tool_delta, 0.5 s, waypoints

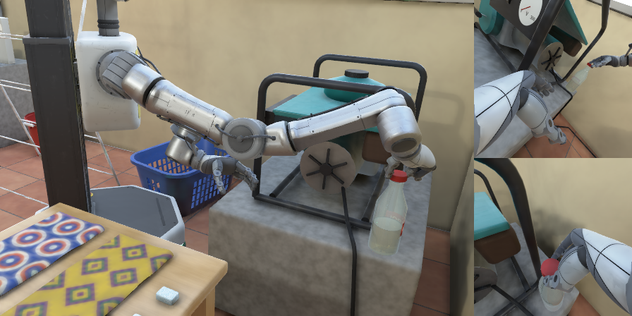R 434 400 920, -8 82 57, 99 0 14, 24, tips 14 22 134, 16 75 135, 7 49 67, -11 47 60. L 26 521 1065, 47 37 -80, -86 0 -51, 93, tips 10 3 134, 25 -106 136, 6 -106 135, -11 -106 131. Camera 631, 2 38 93, 100 -4 0

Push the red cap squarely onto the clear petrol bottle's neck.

R493501510499500500485t504537487i507464486m500499501r500500500 L500500500500500500499t500500500i500500500m500499500r500499500
